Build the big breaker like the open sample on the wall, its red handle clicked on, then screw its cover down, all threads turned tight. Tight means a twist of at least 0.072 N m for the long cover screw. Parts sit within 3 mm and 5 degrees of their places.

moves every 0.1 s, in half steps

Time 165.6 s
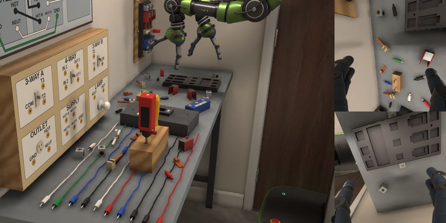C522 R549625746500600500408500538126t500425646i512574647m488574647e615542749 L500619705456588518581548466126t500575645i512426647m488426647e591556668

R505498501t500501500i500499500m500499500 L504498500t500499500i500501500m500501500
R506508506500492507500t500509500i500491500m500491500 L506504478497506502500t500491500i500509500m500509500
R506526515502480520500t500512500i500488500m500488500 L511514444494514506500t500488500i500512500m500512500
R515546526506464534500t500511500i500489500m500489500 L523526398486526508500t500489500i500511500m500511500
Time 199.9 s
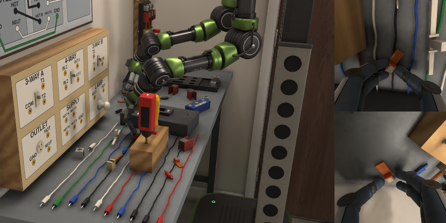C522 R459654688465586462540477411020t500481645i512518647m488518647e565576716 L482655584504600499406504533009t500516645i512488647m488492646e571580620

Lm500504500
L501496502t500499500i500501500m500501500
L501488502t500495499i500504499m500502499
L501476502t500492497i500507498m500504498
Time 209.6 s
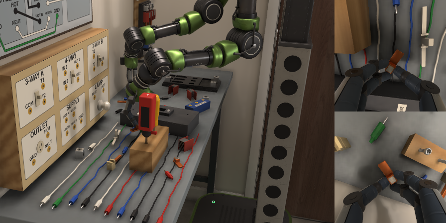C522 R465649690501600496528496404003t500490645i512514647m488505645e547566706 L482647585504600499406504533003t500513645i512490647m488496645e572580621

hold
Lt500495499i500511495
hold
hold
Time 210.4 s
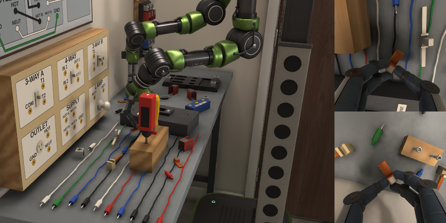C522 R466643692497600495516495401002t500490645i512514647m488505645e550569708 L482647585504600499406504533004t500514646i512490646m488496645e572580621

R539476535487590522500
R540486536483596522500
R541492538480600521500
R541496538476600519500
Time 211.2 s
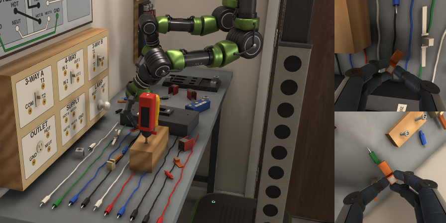C522 R479640703467594491424468444002t500490645i512514647m488505645e568577718 L482647585504600499406504533003t500514645i512490646m488496646e572580621

R548504541464598503500
R549504543463598497500
R549502543463598492500
R550502545465598488500
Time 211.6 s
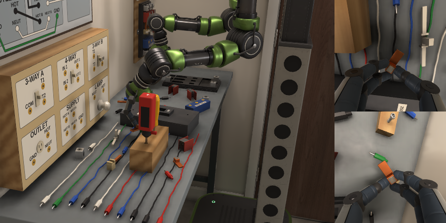C522 R486641710462592492407462500002t500490645i512514647m488505645e577579723 L482647585504600499406504533003t500514645i512490646m488496646e572580621

R552500544466598483500
R553498545468596477500
R554494547472596473500
R555492549474596469500
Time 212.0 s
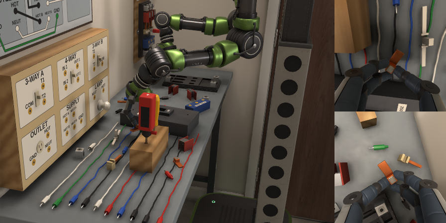C522 R495641718469595494420477556002t500490645i512514647m488505645e584580725 L482647585504600499406504533003t500514645i512490646m488496646e572580621

R556492551478596464500
R557492552482596462500
R558492554487594459500
R561492555493594457500
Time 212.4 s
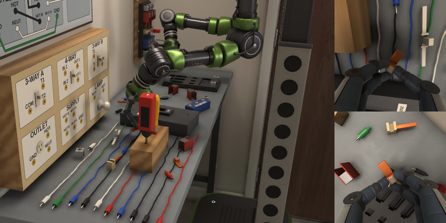C522 R504639726487599495459499591002t500490645i512514647m488505645e588580725 L482647585504600499406504533003t500514645i512490646m488496646e572580621

R559494556499594456500
R560498557504596456500
R562502556511594456500
R561506555516594456500
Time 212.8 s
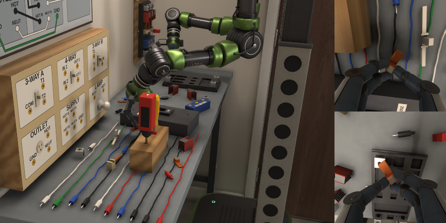C522 R514639735510599497512502599002t500490645i512514647m488505645e592581725 L482647585504600499406504533003t500514645i512490646m488496646e572580621

R560514553523592456500
R556524551525586460500i500489496m500498500
R546538542524568467500
R534546529519546477500
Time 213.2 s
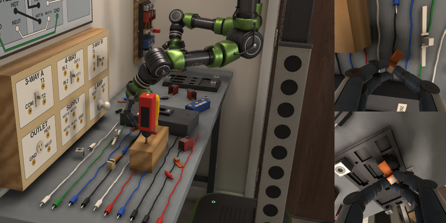C522 R524643744532595498556482581002t500490645i512514647m488505646e594581724 L482647585504600499406504533003t500514645i512490646m488496646e572580621

R519536516511526487500
R510520506
hold
hold
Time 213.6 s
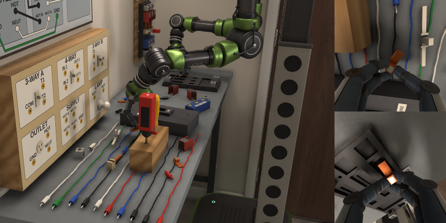C522 R526647746538593499564475573002t500490645i512514647m488505646e594581724 L482647585504600499406504533003t500514645i512490646m488496646e572580621

R502498499501498502500
hold
hold
R502500499500498500500
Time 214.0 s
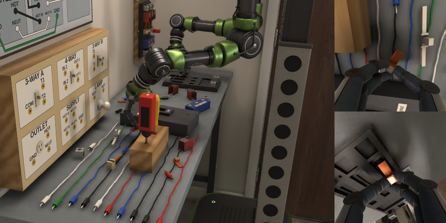C522 R526647746537593499563475573002t500490645i512514647m488505646e595581724 L482647585504600499406504533003t500514645i512490646m488496646e572580621

R499500498
R499504498500498500500
R500506500500498500500
R502508499
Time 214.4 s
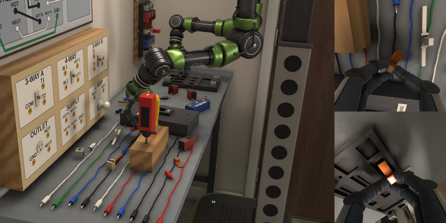C522 R526648746538593500562475574002t500490645i512514647m488505646e594581724 L482647585504600499406504533003t500514645i512490646m488496646e572580621

R503508501
R500506500t500506498i500489495m500497499
R498504501
R497502502
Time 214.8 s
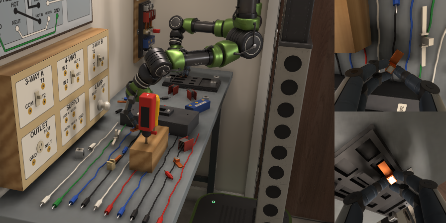C522 R526649746538593500562475574002t500490645i512513647m488505646e594581724 L482647585504600499406504533003t500514645i512490646m488496646e572580621

R497500502
hold
hold
hold
Rt500506498i500493497m500499499
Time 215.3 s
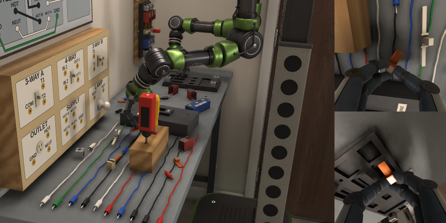C522 R525649746538593500562475574002t500489645i512513647m488505646e593581724 L482647585504600499406504533003t500514645i512490646m488496646e572580621

Rt500502499i500497499
Rt500499500i500501500m500501500
R502500499t500498500i500502500m500502500
Rt500497500i500503500m500504500
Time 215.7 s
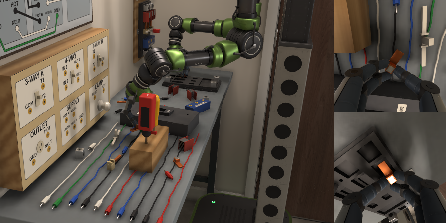C522 R525649746538593500562475574006t500488645i512515647m488506646e593581724 L482647585504600499406504533003t500514645i512490646m488496646e572580621

Rt500496500i500503500m500504500
hold
Rt500495500i500501499
Rt500495501i500498500
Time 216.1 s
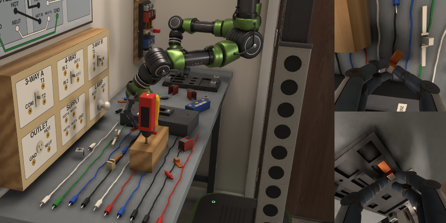C522 R525649746538593500562475574010t500486644i512517647m488509646e593581724 L482647585504600499406504533003t500514645i512490646m488496646e572580621

Rt500495501i500497500
hold
Rt500495502
R502498499t500494502
R502490499
R502480499t500494502
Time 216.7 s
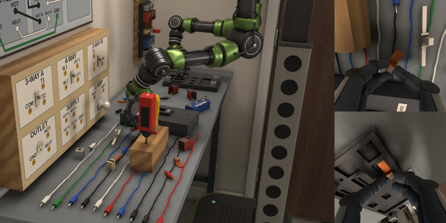C522 R525648746538593500562475574012t500483646i512515647m488510646e593581724 L482647585504600499406504533003t500514645i512490646m488496646e572580621

R502468499t500495502
R503458501t500501500m500504500
R503466501t500503499m500505501
hold
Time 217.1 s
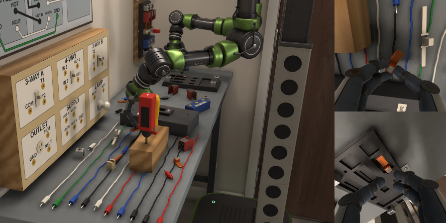C522 R525643746537593500562475574014t500482646i512515647m488513646e594581724 L482647585504600499406504533003t500514645i512490646m488496646e572580621

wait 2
R500498500m500501500
hold
R504486502t500492500i500509500m500509500 L504486507500502500500
R506462506499500503500t500486500i500515500m500515500 L508464521499506498500
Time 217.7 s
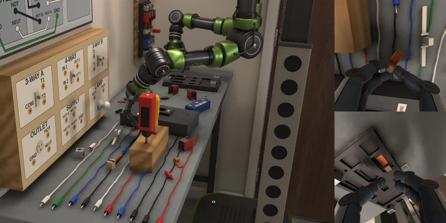C522 R525642746538593500562475574017t500482645i512516647m488516647e594581724 L482647585504600499406504533003t500514645i512490646m488496646e572580621

R525440522498500513500 L516446554498512497500
R553426550499500529500 L528440593498520492500
R586434577501500544500 L539446631498526489500
R604450596500498554500 L545456653498532489500
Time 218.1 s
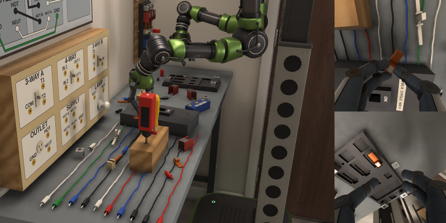C522 R531632752525597499565484574042t500470645i512529647m488529647e601580719 L485638597507600497409508541003t500514645i512490646m488496646e579580622

R599482588502498550500 L547470661498534489500
R571516565502498538500 L547482665500534488500
R539532535503500521500 L547492665502534487500
R516528516 L546498666502534487500
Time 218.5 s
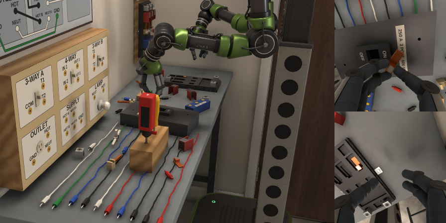C522 R544632764501600499566500575043t500469645i512530647m488529647e605578708 L493634624512599494419514558003t500514645i512490646m488496646e587578617

R506514506501500502500 L546502666502534487500
L546504666502534487500
L548506667503534486500
L548506667502534485500
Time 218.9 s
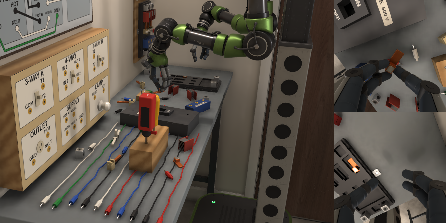C522 R544633765500600500566500575043t500469645i512530647m488529647e605578707 L501635651518598490433519572003t500514645i512490646m488496646e582579611

L547508668504532484500
L547508668505532485500
L547510668505532485500
L547512668505534485500
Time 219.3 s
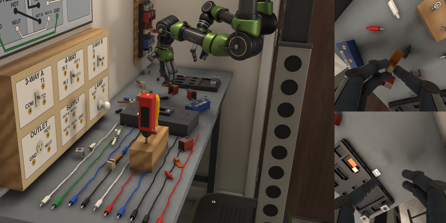C522 R544633765500600500566500575043t500469645i512530647m488529647e605578707 L509636678524596487450523583003t500514645i512490646m488496646e570580614

L547514668507532484500i500508497m500502499
L547516668507532484500
L544520667507532484500
L540526665507532484500
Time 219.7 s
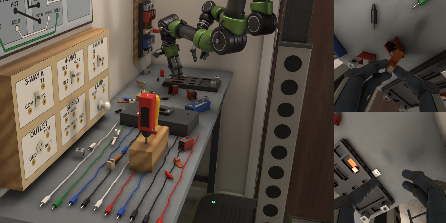C522 R544634765500600500566500575043t500469645i512530647m488529647e605578707 L516639705529594484468525592003t500514645i512490646m488496646e557579629

L534536643506526487500
L523548605506520490500
L515546563
R502498496 L506530529
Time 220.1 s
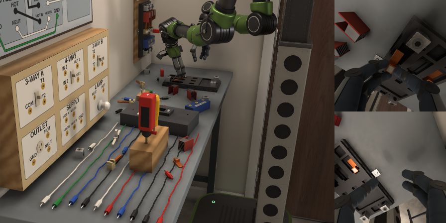C522 R544634765500600500566500575043t500469645i512530647m488529647e605578707 L521646725533592482482525595003t500514645i512490646m488496646e549575645

hold
hold
L501500497502500499500
hold
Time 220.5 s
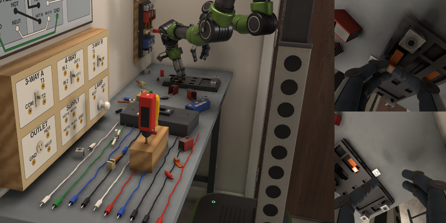C522 R544633765500600500566500575043t500469645i512530647m488529647e605578707 L521648726534593483483524596003t500514645i512490646m488496646e549574647

hold
L499498498505500501500
L500498496508500502500
L499500494508500502500
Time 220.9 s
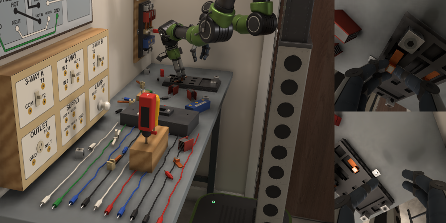C522 R544634765500600500566500575043t500469645i512530647m488529647e605578707 L521648727534593485483522596003t500514645i512490646m488496646e549575646

L501506495
L502508496
L501510497
L497506499
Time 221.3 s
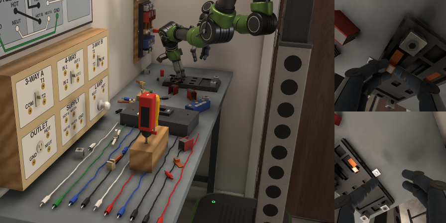C522 R544634765500600500566500575043t500469645i512530647m488529647e605578707 L521649726533593486483520596003t500514645i512490646m488496646e549575644

L496504500
hold
L497500499
hold
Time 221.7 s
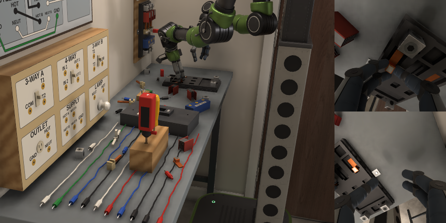C522 R544634765500600500566500575043t500469645i512530647m488529647e605578707 L520650726533593486483520596003t500513645i512489647m488496646e549575645

hold
hold
L502498499
hold
hold
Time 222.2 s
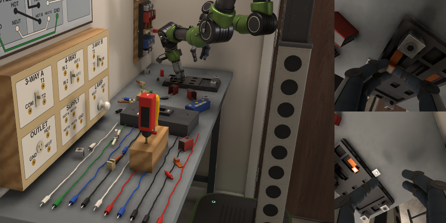C522 R544634765500600500566500575043t500469645i512530647m488529647e605578707 L520649726533593486483520596003t500513645i512489647m488496646e549575645

hold
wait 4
Li500509496
Lt500497499i500504498m500501499
L499500498t500501500i500499500m500499500
